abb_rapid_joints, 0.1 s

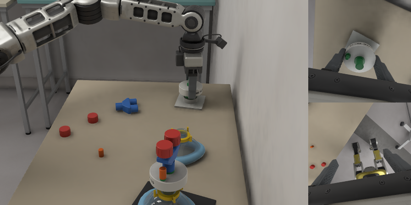R joints 139 9 -97 82 -42 98 -107, 341 19 274, 0 0 -100, 0 -100 0, 110. L joints -21 107 1 56 115 -83 14, 333 674 47, 0 0 -100, 72 -69 0, 66. Torso joints 303. Base. Camera 1017 -137 604, -62 60 -50, 70 71 -1
T_ROB_R: MoveAbsJ [138.9,9.0,-97.1,82.0,-42.4,97.9,-106.5], vmax, fine, tool0;
T_ROB_R: g_MoveTo 110.0;
T_ROB_L: MoveAbsJ [-20.6,107.3,1.2,56.2,114.6,-83.1,14.2], vmax, fine, tool0;
T_ROB_L: g_MoveTo 66.0;
Set_torso [303.1];
Set_base [0.0,0.0,0.0];

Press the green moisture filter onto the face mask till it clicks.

T_ROB_L: MoveAbsJ [-19.4,108.7,2.1,55.8,114.6,-85.7,10.6], vmax, fine, tool0;
T_ROB_L: g_MoveTo 56.1;
Set_base [-0.1,-0.1,0.0];
